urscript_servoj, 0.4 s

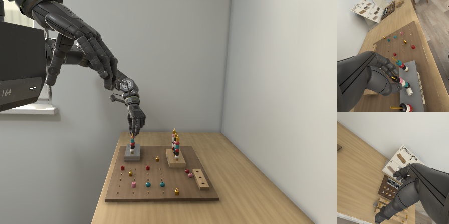R joints 142 81 -117 128 -96 79 -133, 434 -308 378, 0 0 -100, 100 0 0, 81, tips 13 -10 103, 18 89 104, 3 90 105, -11 90 102, -24 88 86. L joints 12 93 -40 115 -66 36 129, 375 337 112, -5 -3 -100, -58 82 0, 18, tips 13 -24 105, 21 -55 105, 5 -55 105, -8 -34 53, -18 -33 48. Torso joints 813. Base. Camera 608 -711 416, -8 98 -20, 100 9 3
servoj([2.4721, 1.4088, -2.0435, 2.2272, -1.6731, 1.3715, -2.3226]) # right
rq_move(0) # right
set_thumb([0.013, -0.010, 0.103]) # right
set_index([0.018, 0.089, 0.104]) # right
set_middle([0.003, 0.090, 0.105]) # right
set_ring([-0.011, 0.090, 0.102]) # right
set_little([-0.024, 0.088, 0.086]) # right
servoj([0.2071, 1.6223, -0.7048, 2.0125, -1.1516, 0.6200, 2.2592]) # left
rq_move(198) # left
set_thumb([0.013, -0.024, 0.105]) # left
set_index([0.021, -0.055, 0.105]) # left
set_middle([0.005, -0.055, 0.105]) # left
set_ring([-0.008, -0.034, 0.053]) # left
set_little([-0.018, -0.033, 0.048]) # left
set_torso([0.813])
set_base([0.000, 0.000, 0.0000])

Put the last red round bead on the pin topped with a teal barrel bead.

servoj([0.2150, 1.6407, -0.6973, 2.0275, -1.1407, 0.6259, 2.2690]) # left
rq_move(196) # left
set_index([0.020, -0.055, 0.105]) # left
set_ring([-0.008, -0.034, 0.055]) # left
set_little([-0.017, -0.033, 0.050]) # left
set_base([0.000, 0.000, 0.0002])
